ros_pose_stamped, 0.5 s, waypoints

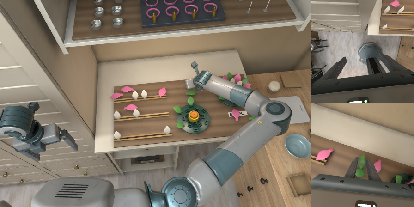R 664 -520 55, 54 -1 -84, 1 -100 2, 33. L 344 139 322, 0 0 -100, 0 -100 0, 128. Base. Camera -17 -174 1120, 50 -10 -86, -26 -97 -4
right_pose: {position: {x: 0.6636, y: -0.5203, z: 0.0549}, orientation: {x: 0.959, y: 0.007, z: 0.282, w: 0.006}}
right_gripper: {position: 0.0329}
left_pose: {position: {x: 0.3439, y: 0.1388, z: 0.3221}, orientation: {x: -1.000, y: 0.000, z: 0.001, w: 0.001}}
left_gripper: {position: 0.1280}
base: {forward: 0.0000, left: 0.0000, turn_left: 0.000}

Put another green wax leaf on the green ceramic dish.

right_pose: {position: {x: 0.5284, y: -0.5275, z: 0.1086}, orientation: {x: 0.965, y: 0.240, z: 0.081, w: 0.061}}
right_gripper: {position: 0.0310}
left_pose: {position: {x: 0.3434, y: 0.1389, z: 0.3222}, orientation: {x: -1.000, y: 0.000, z: 0.001, w: 0.000}}
base: {forward: 0.0000, left: -0.0001, turn_left: 0.000}
